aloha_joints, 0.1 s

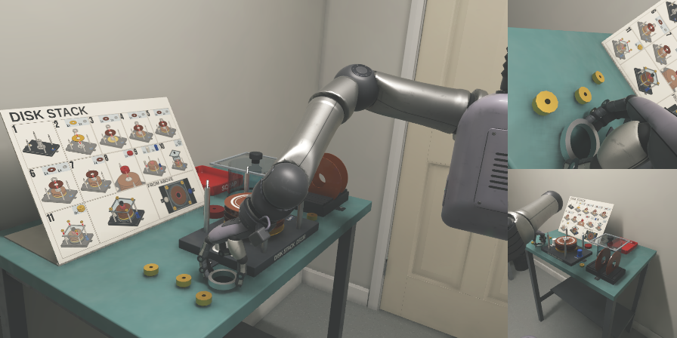R joints 105 -16 63 88 67 66 -72, 421 229 20, 0 0 -100, 99 13 0, 46, tips 13 9 105, 21 67 105, 5 68 105, -8 36 47. Torso joints 767. Base. Camera 48 738 388, 52 -81 -27, -84 -55 5
[1.829, -0.285, 1.096, 1.532, 1.163, 1.146, -1.262, 0.57, 0.013, 0.009, 0.105, 0.021, 0.067, 0.105, 0.005, 0.068, 0.105, -0.008, 0.036, 0.047, 0.767, 0.000, 0.000, 0.000]

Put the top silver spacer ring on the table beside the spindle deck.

[1.795, -0.282, 1.099, 1.525, 1.130, 1.159, -1.259, 0.38, 0.014, 0.021, 0.104, 0.020, 0.061, 0.104, 0.005, 0.062, 0.104, -0.008, 0.035, 0.047, 0.767, 0.000, 0.000, 0.000]
